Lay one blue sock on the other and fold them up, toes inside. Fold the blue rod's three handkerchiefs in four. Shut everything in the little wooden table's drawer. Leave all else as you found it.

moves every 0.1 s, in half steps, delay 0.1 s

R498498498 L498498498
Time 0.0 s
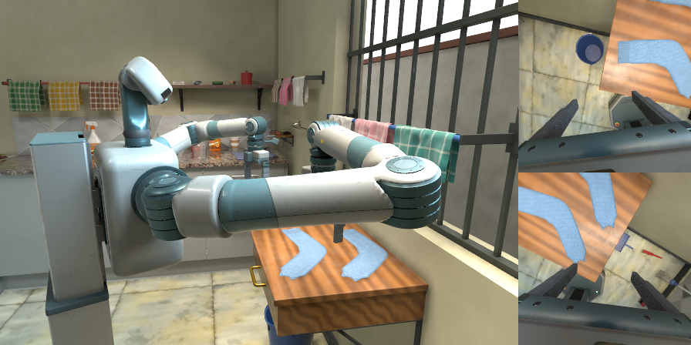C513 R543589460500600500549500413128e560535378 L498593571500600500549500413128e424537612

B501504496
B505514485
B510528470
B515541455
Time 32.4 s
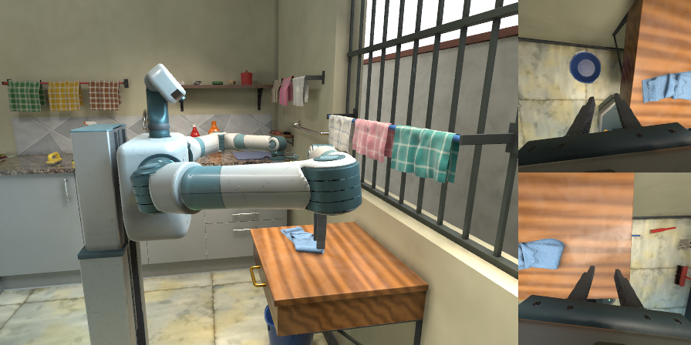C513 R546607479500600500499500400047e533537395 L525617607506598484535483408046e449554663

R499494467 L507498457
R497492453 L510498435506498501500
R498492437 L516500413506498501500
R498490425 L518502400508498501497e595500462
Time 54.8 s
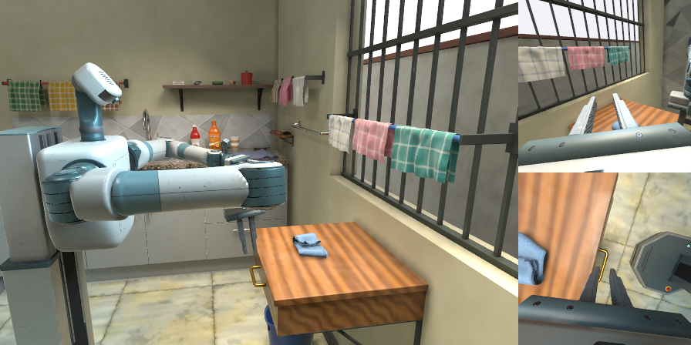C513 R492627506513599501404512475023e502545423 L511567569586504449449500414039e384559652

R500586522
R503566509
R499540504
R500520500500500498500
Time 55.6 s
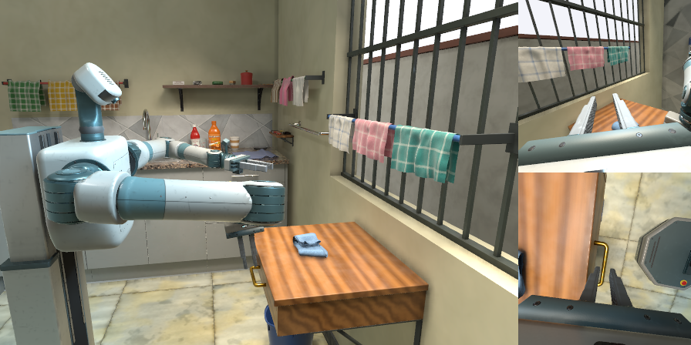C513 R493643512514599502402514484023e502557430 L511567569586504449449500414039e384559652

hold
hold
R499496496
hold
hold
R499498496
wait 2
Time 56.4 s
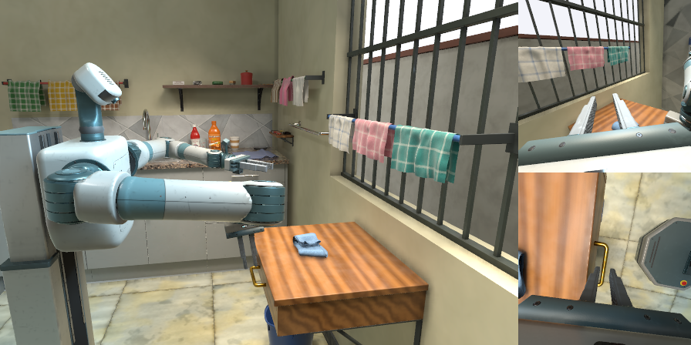C513 R493643511514599502402514484023e502557430 L511567569586504449449500414039e384559652

R500508498
R502518500
R504534501
R506548501
R508558499502500500500
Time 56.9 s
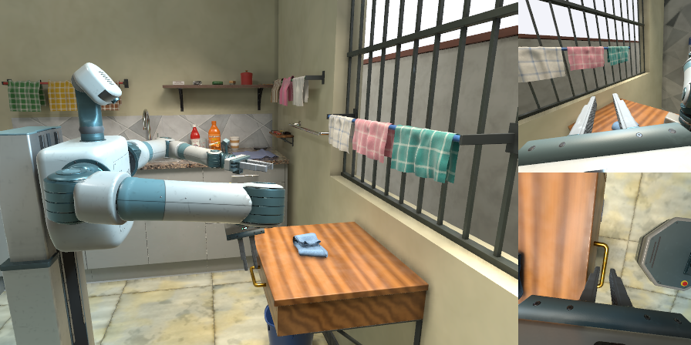C513 R493645511514599502402514485023e502559430 L511567569586504449449500414039e384559652

R508562499
R508554499
R504542501
R502524500
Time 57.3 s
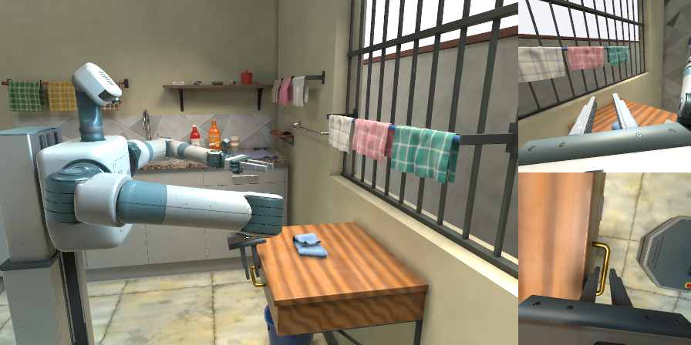C513 R494654512513599502402513485023e501565430 L511567569586504449449500414039e384559652

hold
R498504498
R498500498500500500488
hold
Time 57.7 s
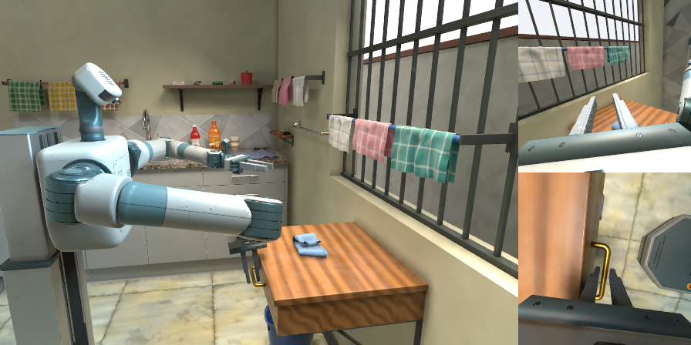C513 R495658512514599502402514485023e501567430 L511567569586504449449500414039e384559652

hold
hold
R496498497500500500494
R496498497500500500494
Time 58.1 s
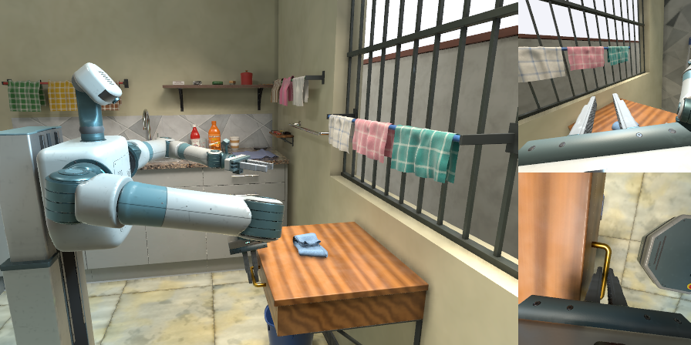C513 R495658512514599502402514484012e501567430 L511567569586504449449500414039e384559652

R496498497500502500494
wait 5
R494498497
R488498496
R479498495
R465498492
R449498490
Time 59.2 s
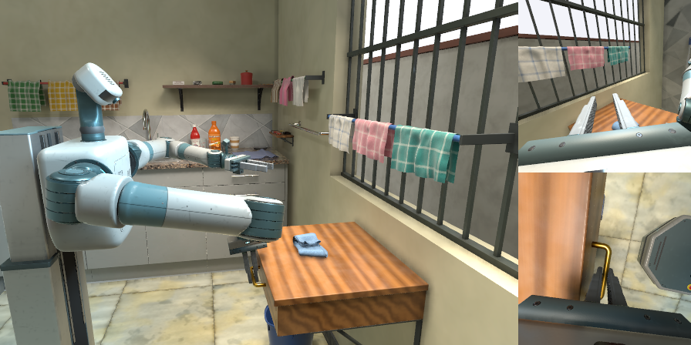C513 R495658512514599502402514484012e501567430 L511567569586504449449500414039e384559652

R437498488
R429498487
R425498486
R425498486
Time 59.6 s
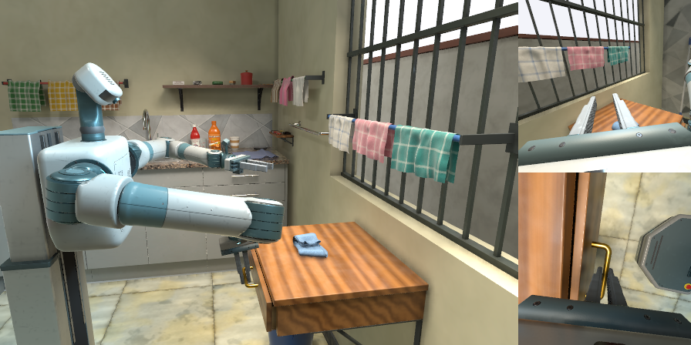C513 R487658511515599503402515484012e501568430 L511567569586504449449500414039e384559652

R423498486
R423498486
R423498486
R423500486
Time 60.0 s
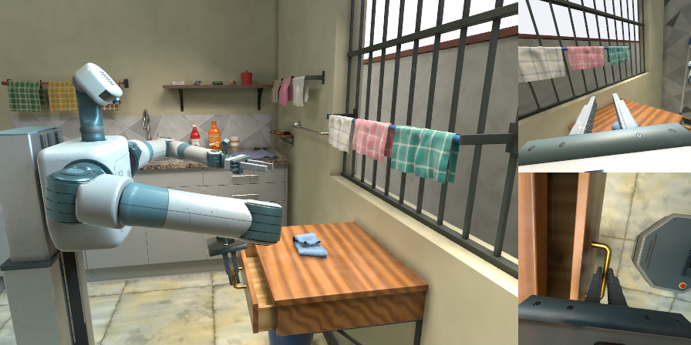C513 R477658509515599503402515484012e500570432 L511567569586504449449500414039e384559652

R423500486
R423500486
R423500486
R423500486
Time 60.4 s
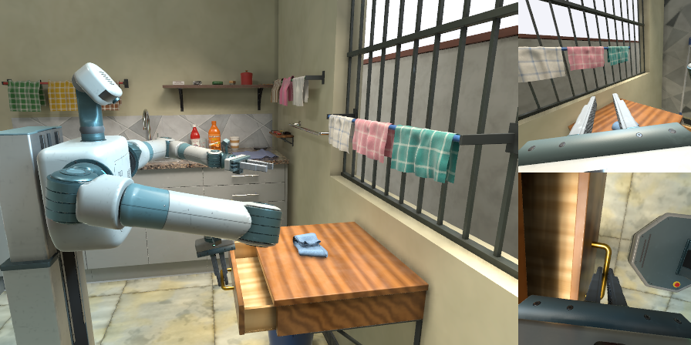C513 R468658508515599502402515484012e500572434 L511567569586504449449500414039e384559652

R423500486
R423500486
R423500486
R425498486
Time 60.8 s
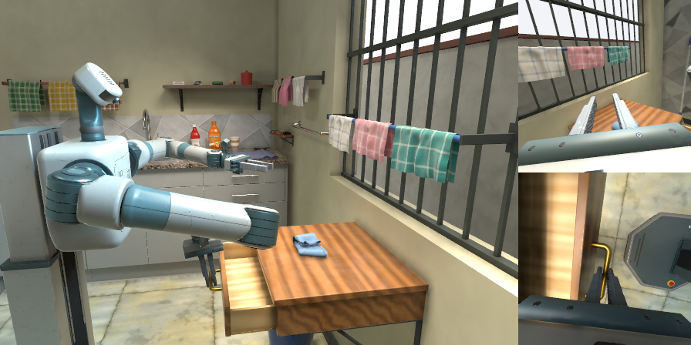C513 R459658506515599502402515484012e499575438 L511567569586504449449500414039e384559652

R429498489
R441498491
R453498492
R466498495
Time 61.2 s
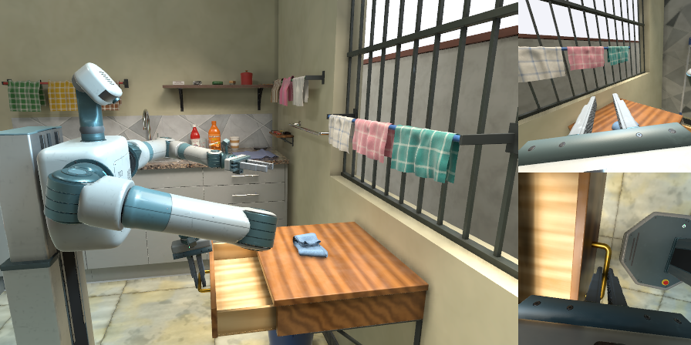C513 R449658505515599502402515484012e497579443 L511567569586504449449500414039e384559652

hold
hold
hold
hold
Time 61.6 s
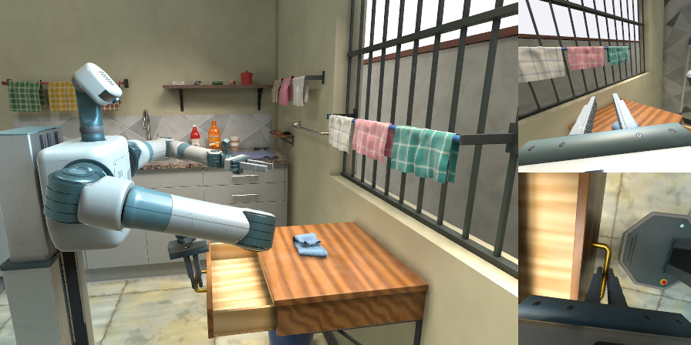C513 R447658504515599502402515484012e497580444 L511567569586504449449500414039e384559652

R488498498
R484498497
R478498497
R474498496
R472498496
R474498496
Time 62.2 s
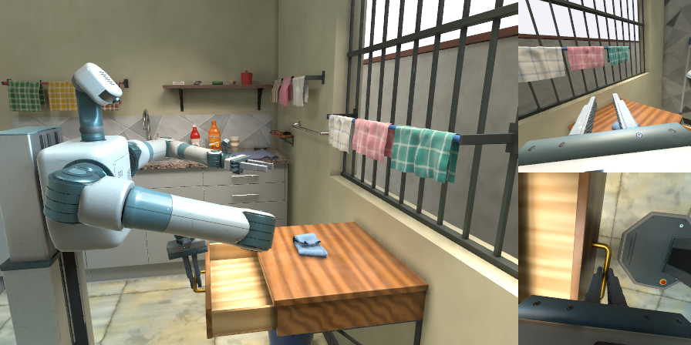C513 R446658504515599502402515484012e496580445 L511567569586504449449500414039e384559652

R474498496
R474498496
R472498496
R472498496
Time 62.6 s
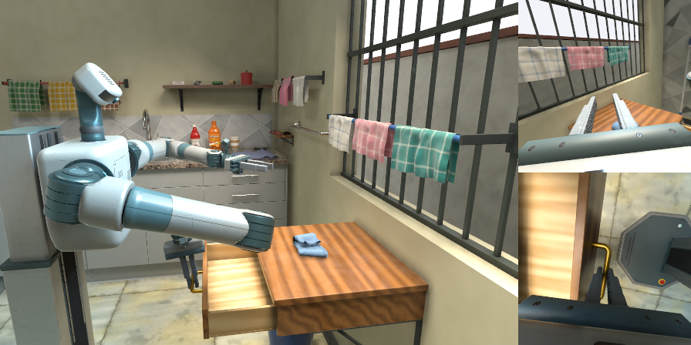C513 R443658504515599502402515484012e496581446 L511567569586504449449500414039e384559652

R472498496
R472498496
R472498496
R474498496
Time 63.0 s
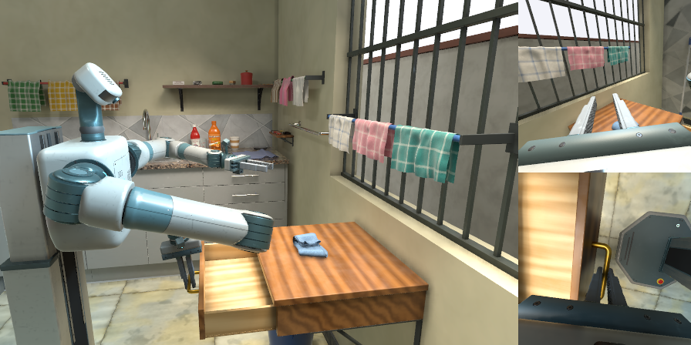C513 R441658503515599502402515484012e495583448 L511567569586504449449500414039e384559652

R474498496
R474498496
R472498496
R472498496
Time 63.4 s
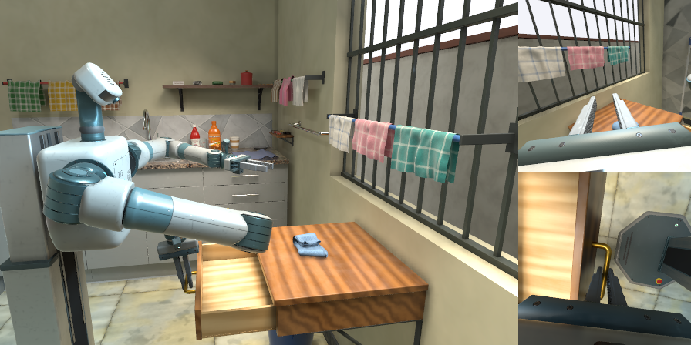C513 R439658503515599502402515484012e494584450 L511567569586504449449500414039e384559652

R472498496
R474498496
R474498496
R474498496
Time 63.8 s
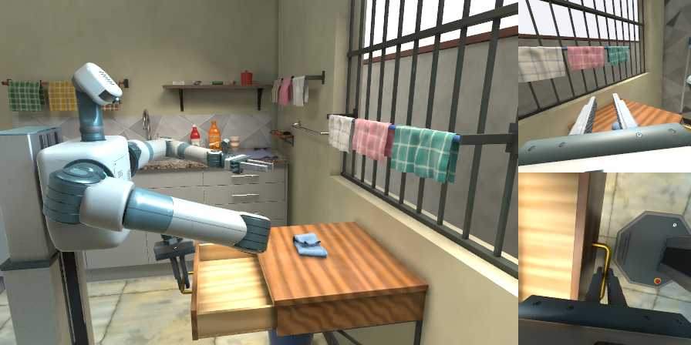C513 R436658502515599502402515484012e493585451 L511567569586504449449500414039e384559652

R474498496
R472498496
R472498496
R472498496
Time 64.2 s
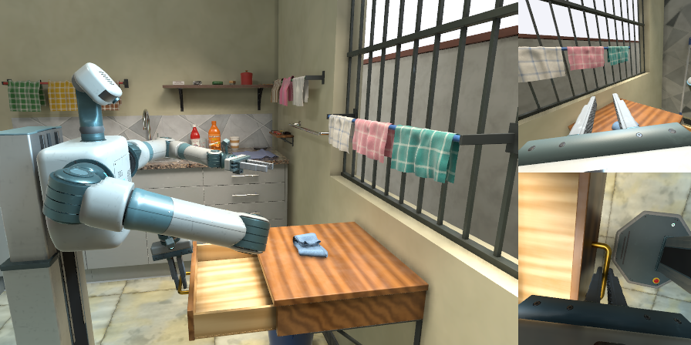C513 R433658502515599502402515484012e493586453 L511567569586504449449500414039e384559652

R474498496
R474498496
R474498496
R470498495
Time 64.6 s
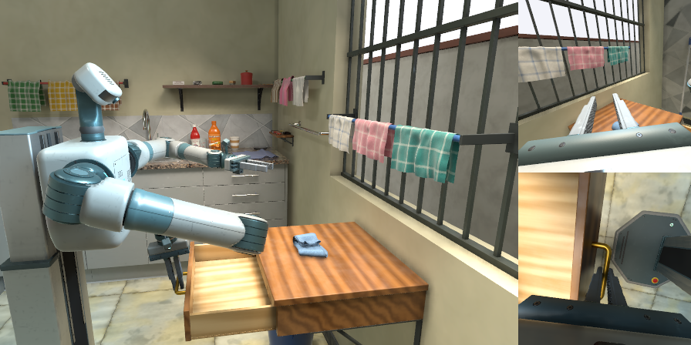C513 R431658502515599502402515484012e492587455 L511567569586504449449500414039e384559652

R496498497500500500500
R496498499500500502500
hold
hold
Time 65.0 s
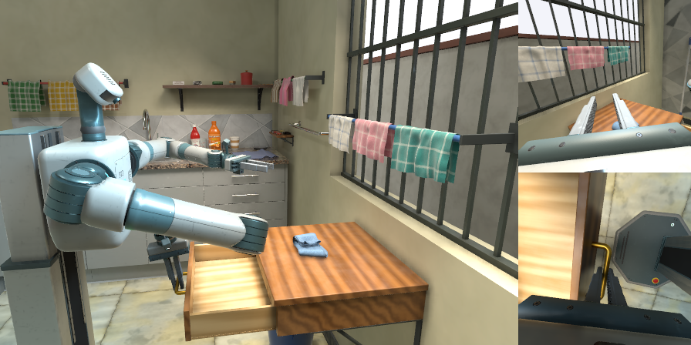C513 R431658502515599502403516484012e492588455 L511567569586504449449500414039e384559652

hold
hold
R498498498500500500500
hold
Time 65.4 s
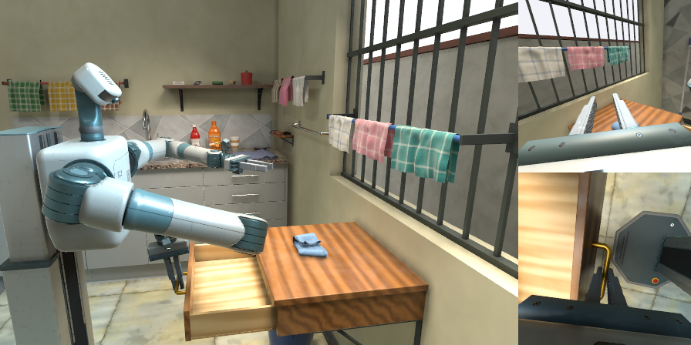C513 R431658502515599502403515484012e492587455 L511567569586504449449500414039e384559652

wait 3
R498498500500500500510
R496498499502502502500
hold
R496500499
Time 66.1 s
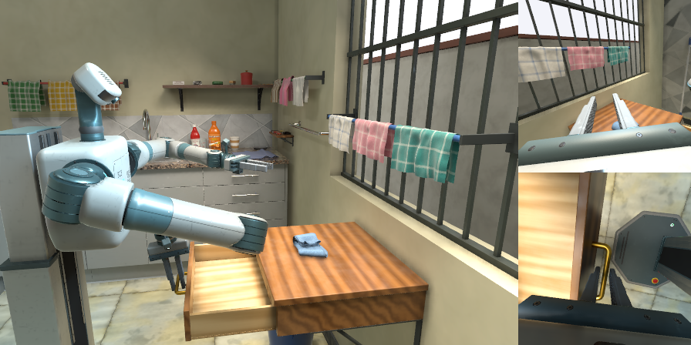C513 R431658502515599502402515484022e492587455 L511567569586504449449500414039e384559652

R496494497500500502500
R496486497500500502500
R496466497499500506504
R496442497498502510500
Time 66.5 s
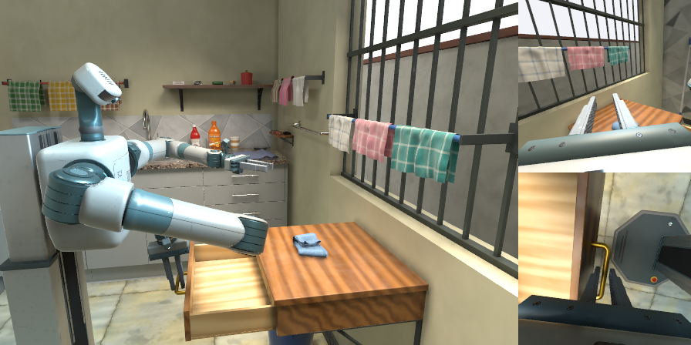C513 R431657502514599502402514484022e492587454 L511567569586504449449500414039e384559652

R498416500498498512504
R506392501498492512500
R522378503498482512504
R540376506496476512500
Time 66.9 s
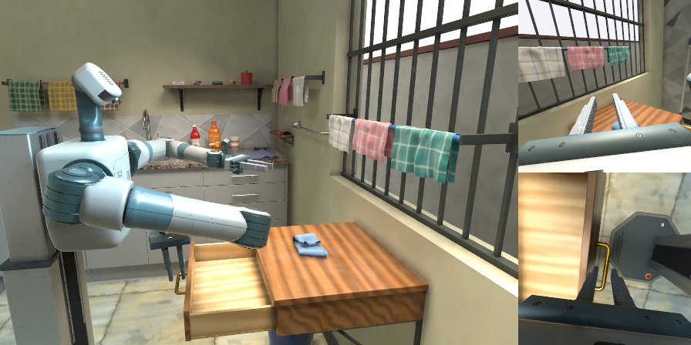C513 R431647502508600502402508484030e494581453 L511567569586504449449500414039e384559652

R555386509496470510503
R565408512497464508500
R574430516499460506500
R582448521499458504500
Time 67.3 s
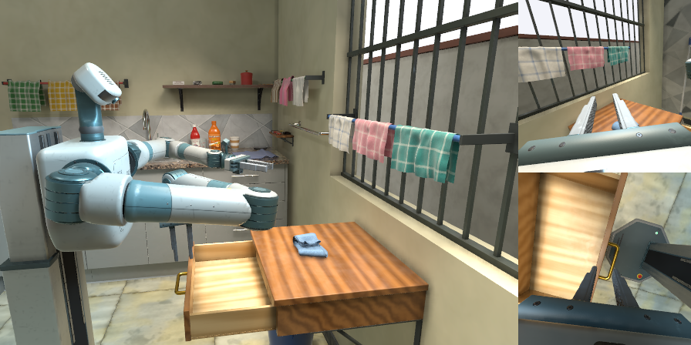C513 R437631503503600501404503472037e499566447 L511567569586504449449500414039e384559652

R591458525500456502504
R599466528500456502500
R605470529500454502503
R610474532500454500500
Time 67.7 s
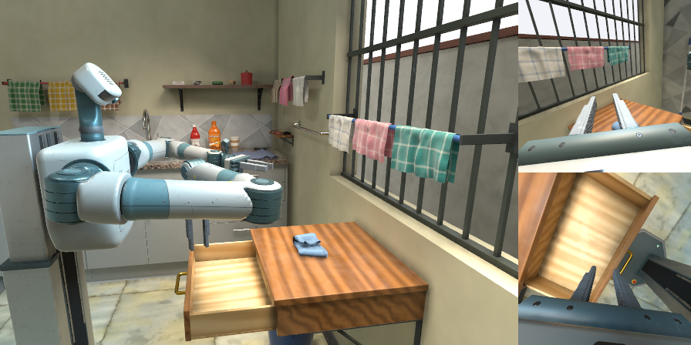C513 R451622507500600500414500449041e501559439 L511567569586504449449500414039e384559652

R614476532500454500500
R614480534500454500500
R614484534500454500504
R610488534500454500500
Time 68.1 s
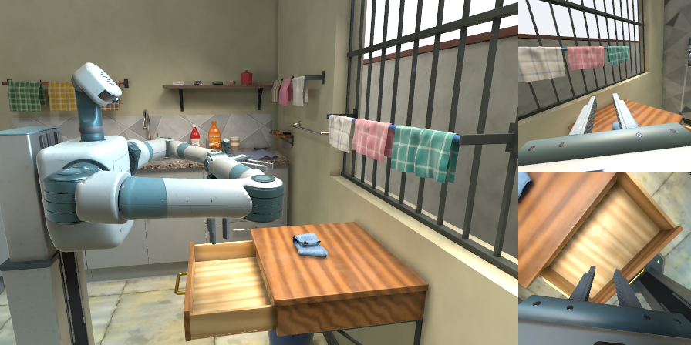C513 R468618512499600500429499430044e501556434 L511567569586504449449500414039e384559652

R606492531498454500500
R601494530496454499500
R595496529496454499500
R591498529494454501500
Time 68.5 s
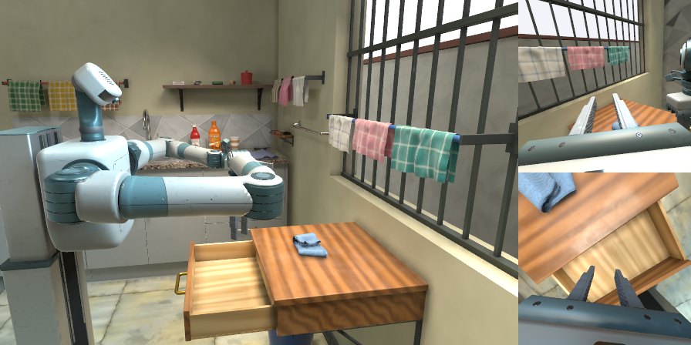C513 R485617518498600498448498415048e501554435 L511567569586504449449500414039e384559652

R589500528494454501503
R589500528494454499500
R587500528494454499500
R587500528494454499500
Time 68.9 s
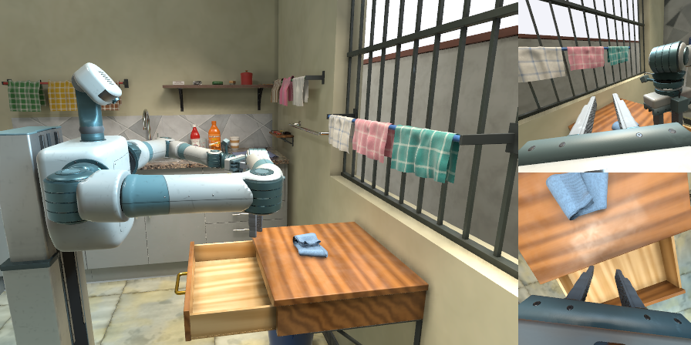C513 R499617522498600494470494405051e501553441 L511567569586504449449500414039e384559652

R587500528494454499500
R589500528494454499500
R589500528494454499503
R591502529494454499500
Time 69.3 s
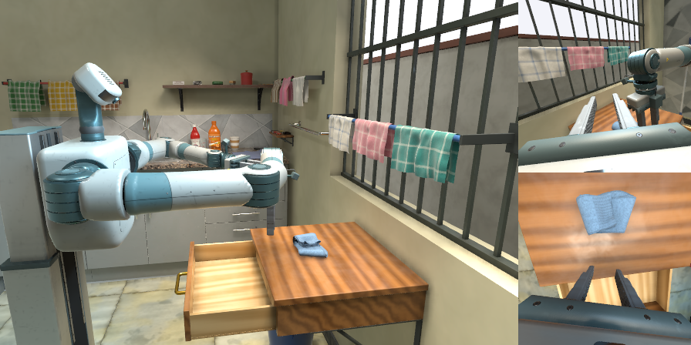C513 R513618527499600491493491401051e499552449 L511567569586504449449500414039e384559652

R593504529494456499500
R597510530494458499500
R597518530494464497500
R595530527494472497500
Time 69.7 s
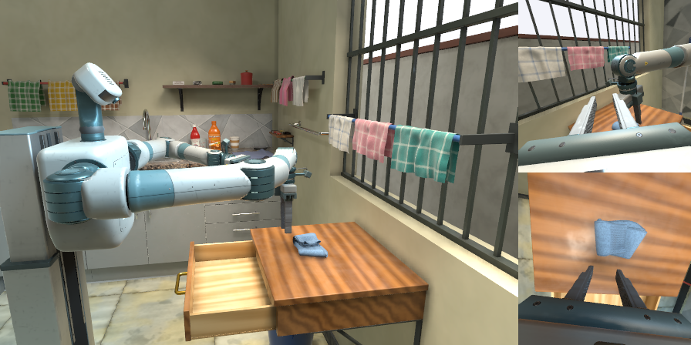C513 R527618532501599487517487402054e497551460 L511567569586504449449500414039e384559652

R583536523495478495500
R564534516495486495500
R541524509497490495500
hold
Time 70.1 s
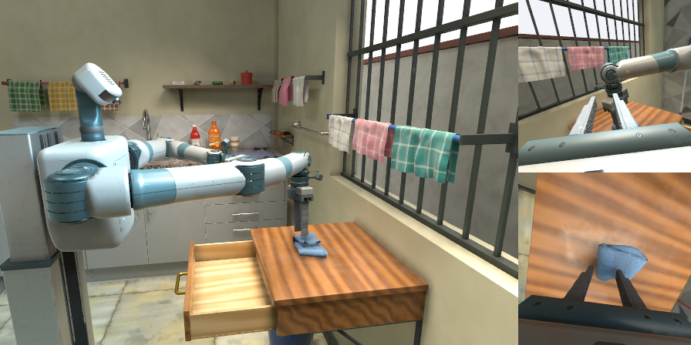C513 R541623536503599484530484406054e490553476 L511567569586504449449500414039e384559652

R508504499
hold
hold
hold
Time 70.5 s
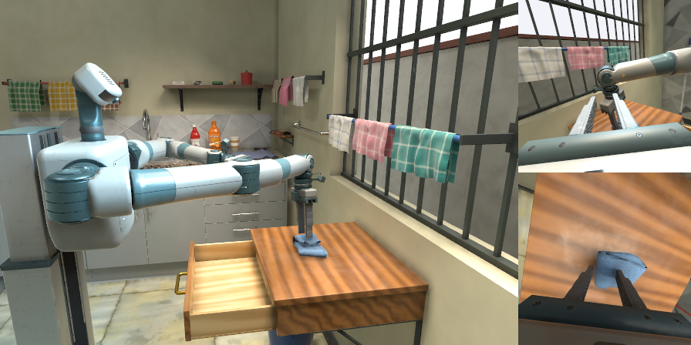C513 R544625537505599484531483407054e488554480 L511567568586504449449500414039e384559652

hold
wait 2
R495498495
R493498495
hold
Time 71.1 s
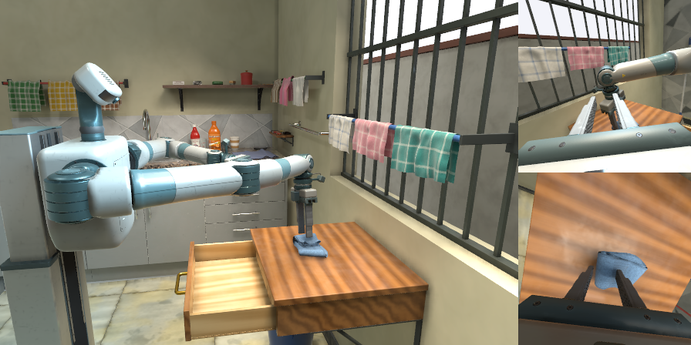C513 R544625537505599484531483407054e488554480 L511567569586504449449500414039e384559652

hold
hold
hold
R496504497
R497518495
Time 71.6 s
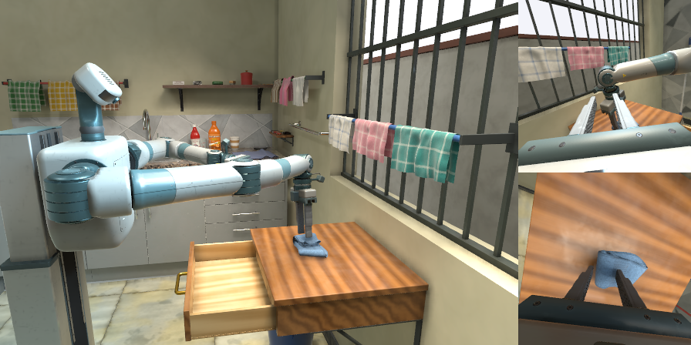C513 R543625537505599484531483407054e488554479 L511567569586504449449500414039e384559652

R497532495
R497540495
R497538495
R499528496
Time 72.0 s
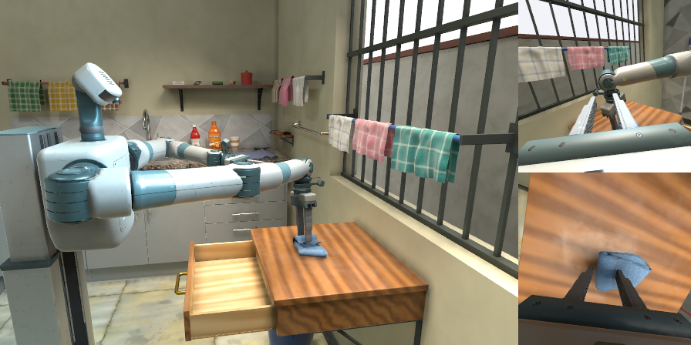C513 R543629536505599484531483407054e488556480 L511567569586504449449500414039e384559652

R497518495
R497512495
hold
R497504495
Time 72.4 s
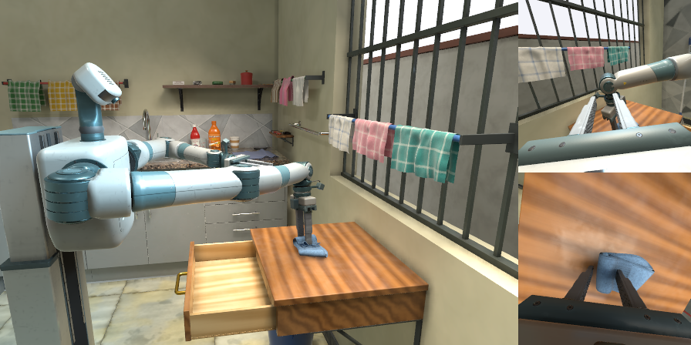C513 R543632536505598483531483407054e487558480 L511567569586504449449500414039e384559652

hold
hold
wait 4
R497504495502500500495
R499504494
